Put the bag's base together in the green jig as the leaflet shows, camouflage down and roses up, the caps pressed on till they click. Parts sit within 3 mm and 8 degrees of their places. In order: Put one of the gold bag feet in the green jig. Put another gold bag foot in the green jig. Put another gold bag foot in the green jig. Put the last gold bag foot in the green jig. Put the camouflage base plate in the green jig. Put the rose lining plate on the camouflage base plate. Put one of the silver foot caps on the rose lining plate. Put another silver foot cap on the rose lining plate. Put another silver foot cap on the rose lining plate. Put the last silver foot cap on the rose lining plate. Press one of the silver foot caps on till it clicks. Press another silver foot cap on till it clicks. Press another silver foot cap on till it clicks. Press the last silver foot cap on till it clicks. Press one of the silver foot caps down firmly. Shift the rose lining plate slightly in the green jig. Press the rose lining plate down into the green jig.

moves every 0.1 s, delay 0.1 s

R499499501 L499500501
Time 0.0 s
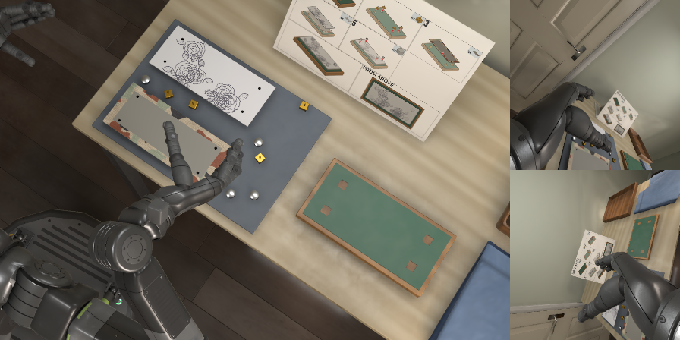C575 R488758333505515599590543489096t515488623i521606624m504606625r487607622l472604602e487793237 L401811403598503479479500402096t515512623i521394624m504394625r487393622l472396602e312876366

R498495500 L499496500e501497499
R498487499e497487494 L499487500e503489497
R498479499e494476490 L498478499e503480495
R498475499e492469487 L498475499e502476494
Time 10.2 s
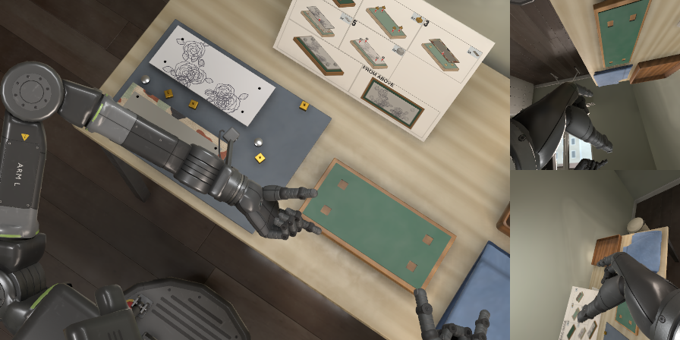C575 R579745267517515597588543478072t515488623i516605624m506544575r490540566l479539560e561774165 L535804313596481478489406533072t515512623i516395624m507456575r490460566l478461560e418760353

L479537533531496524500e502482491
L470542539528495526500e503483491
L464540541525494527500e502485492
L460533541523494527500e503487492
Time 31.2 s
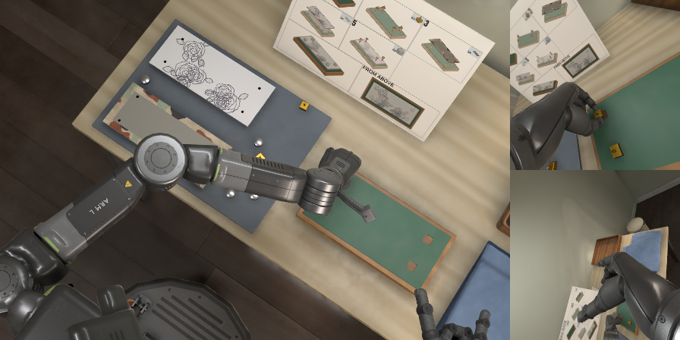C575 R579746267517515597588543478072t515488623i516605624m506544575r490540566l479539560e560773165 L558863342502600496446497416005t515467624i516439625m507455563r490457555l478458551e465798334

L499505501e500509498
L499504501e500509498
L501500500e502507496
L500500500500500496500t501493498i501507498e496507503
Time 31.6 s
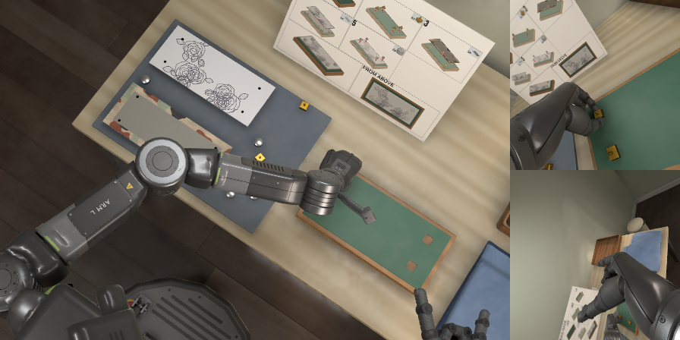C575 R579745267517515597588543478072t515488623i516605624m506544575r490540566l479539560e560773165 L559865342503600495446497416005t515467624i516439625m507455563r490457555l478458551e465802333

L497501500499500488500t500499500i500500501
L494502501499500487500t500501500i500499500
L496501501499500492500t500501500i500498500
Lt499503500i500499499
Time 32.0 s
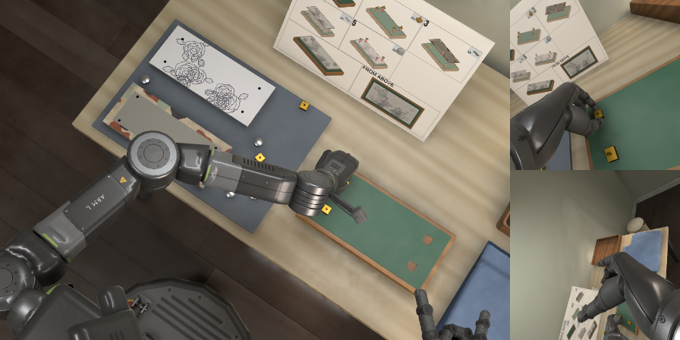C575 R579745267517515597588543479072t515488623i516605624m506544575r490540566l479539560e560773165 L559865342515599495446504416006t516467624i516437626m507455563r490457555l478458551e460805337

L499502500t499504500i500498499
Lt499507500i500496500m500501504r500502504l501502502
Lt499508500l500501503
Lt499509501m500500506r500502507l501502505
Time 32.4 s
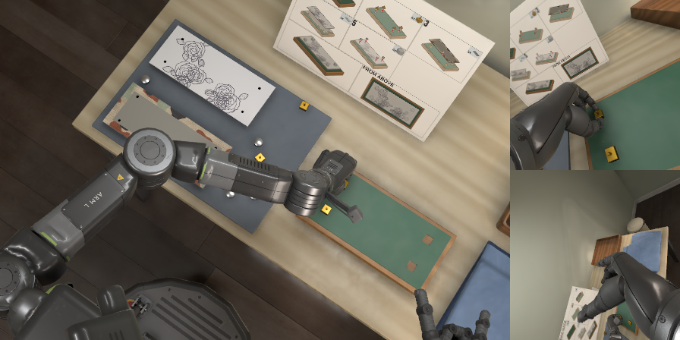C575 R579746267517515597588543478072t515488623i516605624m506544575r490540566l479539560e560773165 L559865342517598494446504416008t516468623i516435625m507455563r490457556l478458551e459806338

Lt499509501m500500506r500500504l500501503
Lt499509502r500500503
L499496499m500499503r500500502l500500502
L499486499i499500500m500500502r500500502
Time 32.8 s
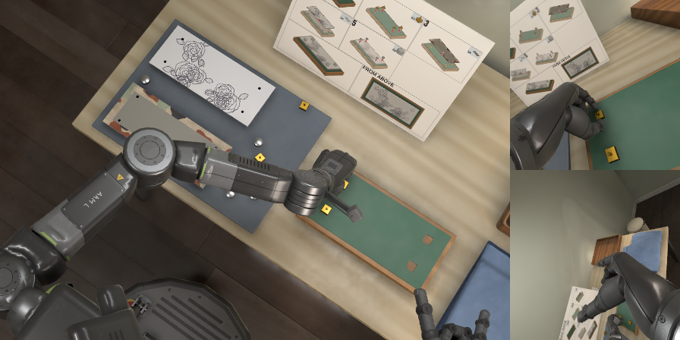C575 R579745267517515597588543478072t515488623i516605624m506544575r490540566l479539560e560773165 L559865342517598494446504416014t516473623i516432626m507456571r490459562l478460556e459806338

L496475500t499502501m500500502r500500502
L492468502t500497500r500500502l500500502
L485464504t501495500m500500502
L477459507t501496499r500501501
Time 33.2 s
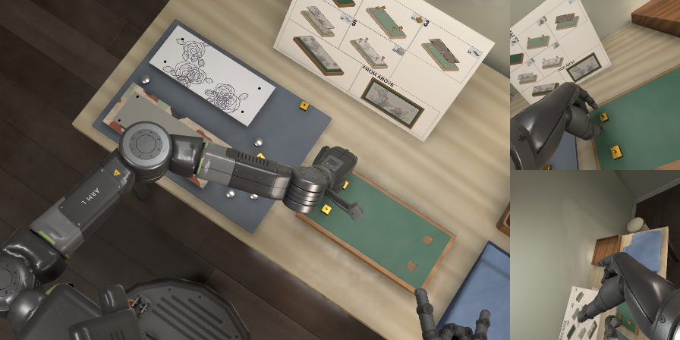C575 R579745267517515597588543479072t515488623i516605624m506544575r490540566l479539560e560773165 L557857342517598494446504416020t514479625i515432626m507456573r490459565l478460558e457801341

L472456508
L470456508l501501501
L474461507
L480470506
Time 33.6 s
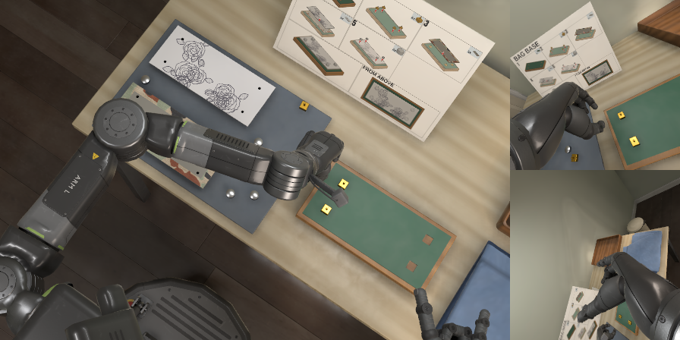C575 R579745267517515597588543479072t515488623i516605624m506544575r490540566l479539560e560773165 L547839345517598494446505416016t515475624i515432626m507456574r490460566l478460559e448791348

L488481503
L494491501
hold
hold
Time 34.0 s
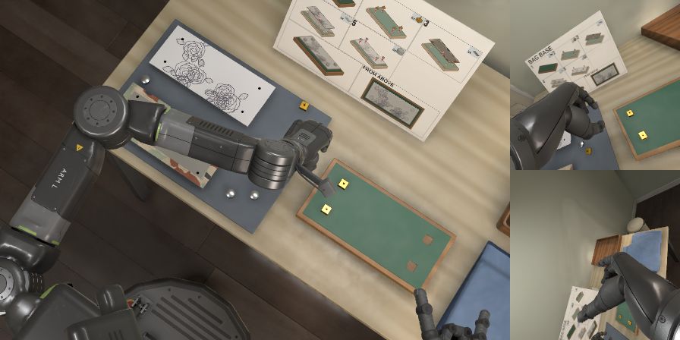C575 R579745267517515597588543478072t515488623i516605624m506544575r490540566l479539560e560773165 L541831347517598494446504416016t515474624i515432626m507456574r490460566l479461560e442786351

hold
hold
hold
L498499500
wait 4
L499500499498500500500
L499502497495499499500
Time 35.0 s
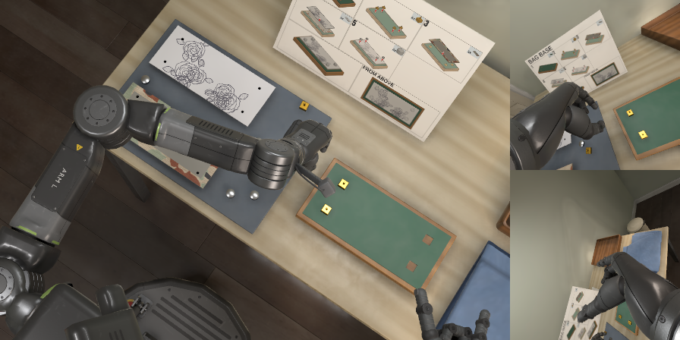C575 R579745267517515597588543478072t515488623i516605624m506544575r490540566l479539560e560773165 L541831347517598494446504416016t515474624i515432626m507456574r490460566l479461560e442786351

L498503494492499498500
L498504491488499497500
L498505489485498496500
L498505487481497495500e491510504
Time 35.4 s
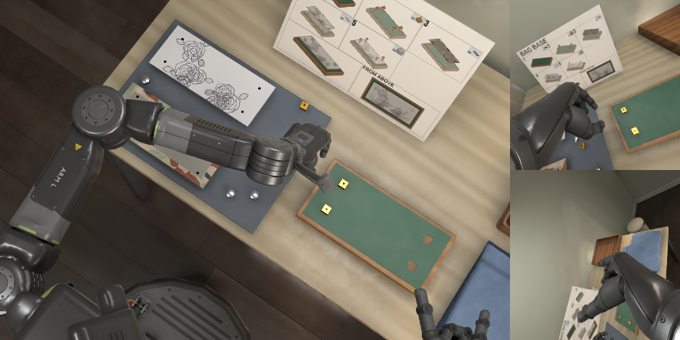C575 R579745267517515597588543478072t515488623i516605624m506544575r490540566l479539560e560773165 L541832344519597483447496415016t515474624i515432626m507456574r490460566l479461560e441789352

L498503484478497494500e490511504
L499499483475496492500e489514504
L498497482472495492500e486515505
L498492483468493491500e484516505
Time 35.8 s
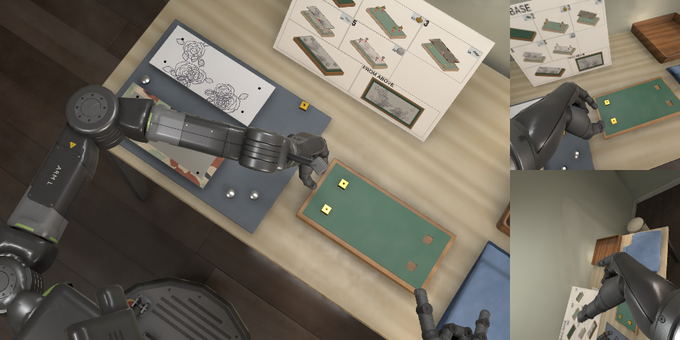C575 R579745267517515597588543479072t515488623i516605624m506544575r490540566l479539560e560773165 L541833336529585456450474417016t515474624i515432626m507456574r490460566l479461560e437794354

L498487485465491490500e483519504
L497481489463490490500e480520504
L496475495461489489500e479520503
L495469502459487489500e477522502
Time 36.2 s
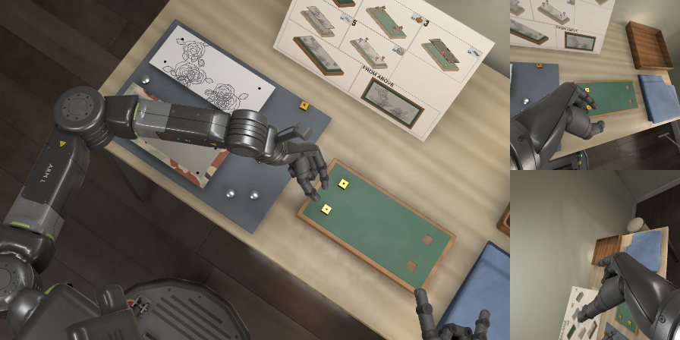C575 R579745267517515597588543478072t515488623i516605624m506544575r490540566l479539560e560773165 L542827329546550426454443432016t515475624i515432626m507456574r490460566l479461560e429801356

L493465510456485489500e475521501
L490463520455484488500e473521501
L487460533453483488500e471521499
L482462544452482488500e470521497
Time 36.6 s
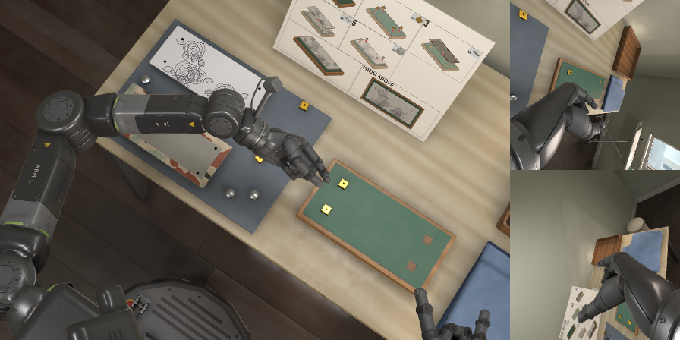C575 R579745267517515597588543479072t515488623i516605624m506544575r490540566l479539560e561774165 L540811332566491426453418468016t515475624i515432626m507456574r490460566l479461560e418810356

L476465556450481488500e468520496
L469471565450480489500e467520495
L463477573449480489500e466519493
L458485576449480489500e467516491
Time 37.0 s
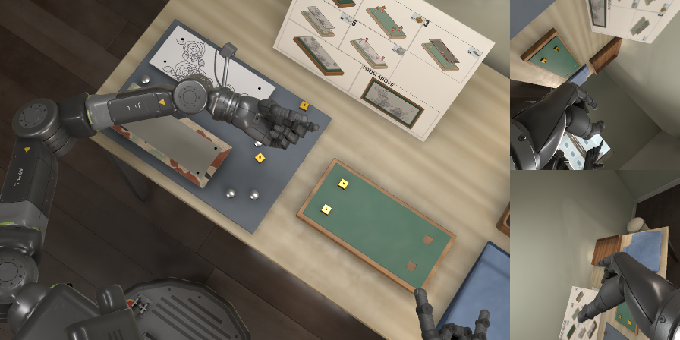C575 R579746267517515597588543479072t515488623i516605624m506544575r490540566l479539560e561774165 L531794357576441473442420514016t515475624i515432626m507456574r490460566l479461560e405818355

L456492574447481488500e471514491
L461497564446485488500e478512492
L473501549444492487500e489510494
L488501532442498485500e501508496
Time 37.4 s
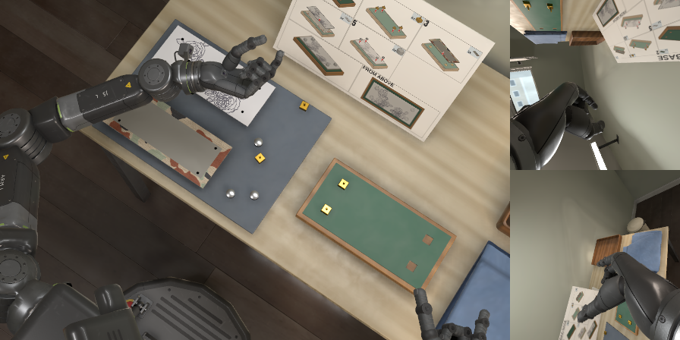C575 R579745267517515597588543479072t515488623i516605624m506544575r490540566l479539560e561774165 L514790390564436543424455546016t515475624i515432626m507456574r490460566l479461560e393823352

L503502516440503484500e511507498
L516502501441508483500e518506500
L522503491441511484500e521505500
L522505486442513486500
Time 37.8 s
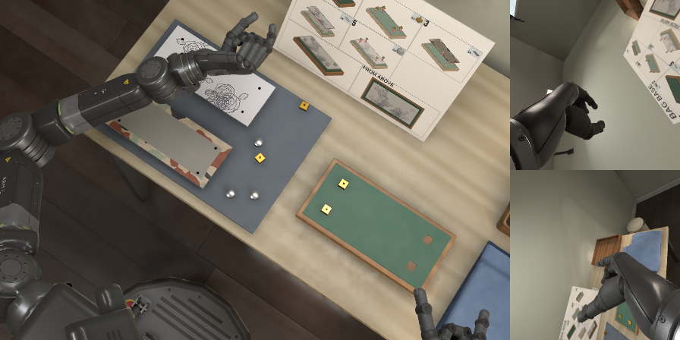C575 R579745267517515597588543478072t515488623i516605624m506544575r490540566l479539560e561774165 L513793400556479580423522560016t515475624i515432626m507456574r490460566l479461560e396825351

L518509484438513487500
L504515491439509490500
L481524504440503493500
L452534520440496497500
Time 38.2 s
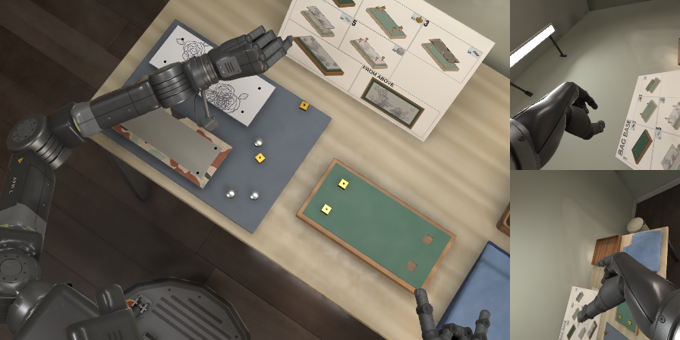C575 R579746267517515597588543478072t515488623i516605624m506544575r490540566l479539560e561774165 L521799394569533564440575526016t515475624i515432626m507456574r490460566l479461560e401827351

L429539528445490500500
L419535527452486503500
L422529518459486504500e452495488
L428521509463486504500e455493487
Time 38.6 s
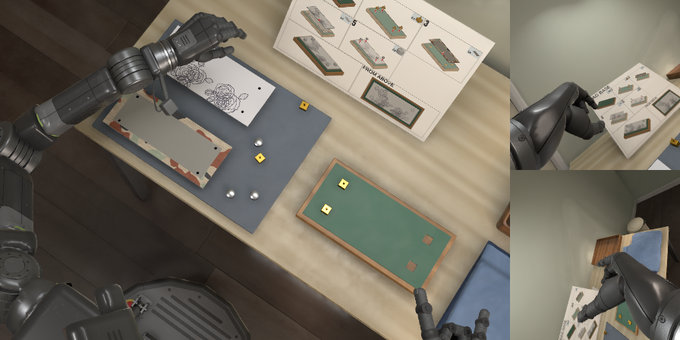C575 R579745267517515597588543479072t515488623i516605624m506544575r490540566l479539560e561774165 L495816402565570528443570457016t515475624i515432626m507456574r490460566l479461560e384828347

L436516502467487504500e460489487
L444509497472488504500e465486488
L450505494476489504500e469485489
L458503492479490504500e474486490
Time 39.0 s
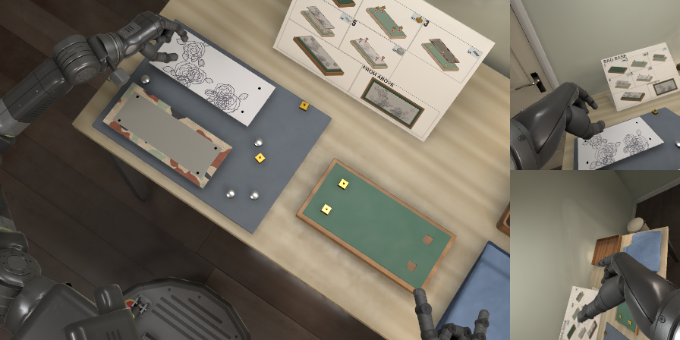C575 R579745267517515597588543479072t515488623i516605624m506544575r490540566l479539560e561774165 L467823403559581502453536420016t515475624i515432626m507456574r490460566l479461560e367824341

L465501491482492504500e479486492
L472499491485493503500e483487493
L478498492488494503500e487489495
L483498494491496503500e490491496
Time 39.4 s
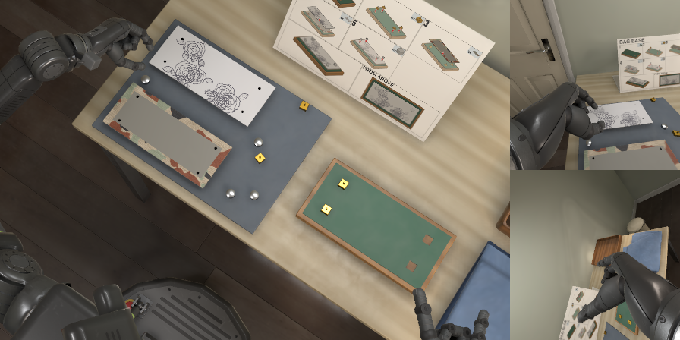C575 R579745267517515597588543479072t515488623i516605624m506544575r490540566l479539560e561774165 L451824398556582487463511408016t515475624i515432626m507456574r490460566l479461560e357818338

L488499496494497502500e493494497
L494499498497498501500
L498500499
hold
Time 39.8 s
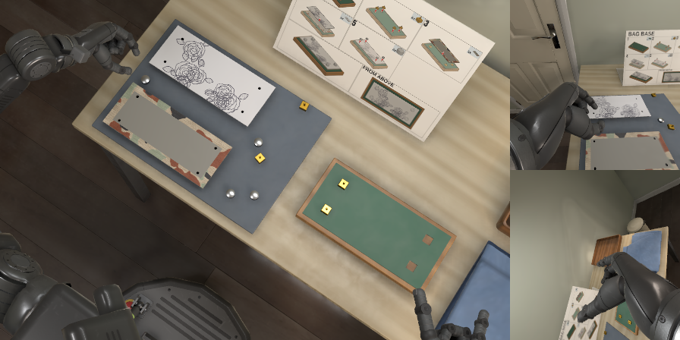C575 R579745267517515597588543478072t515488623i516605624m506544575r490540566l479539560e561774165 L445824396555582482468501405016t515475624i515432626m507456574r490460566l479461560e354815336

hold
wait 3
L502500501
hold
hold
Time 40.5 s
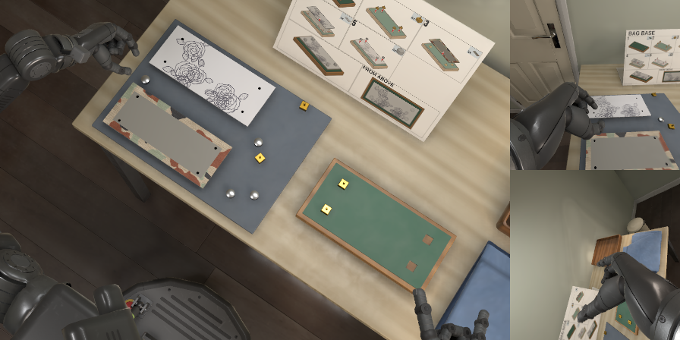C575 R579745267517515597588543478072t515488623i516605624m506544575r490540566l479539560e561774165 L445824396555582482468501405016t515475624i515432626m507456574r490460566l479461560e354815336

hold
hold
R499501503501499502500
R497503506503497504500
R495505511506494508500
